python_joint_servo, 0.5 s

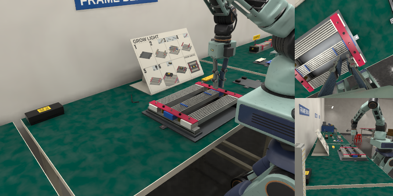R joints -49 50 -80 138 66 57 118, 331 -91 908, 0 2 -100, -28 -96 -1, 18. Torso joints 372. Base. Camera -210 736 1302, 71 -56 -43, -64 -77 -5
arm.servo_j([-0.855, 0.873, -1.403, 2.405, 1.152, 0.990, 2.063])
arm.gripper.move(0.018)
torso.move(0.372)
base.move(0.000, 0.000, 0.000)

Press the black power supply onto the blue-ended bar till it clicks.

arm.servo_j([-0.858, 0.875, -1.403, 2.405, 1.153, 0.990, 2.065])
base.move(0.014, 0.075, 0.001)
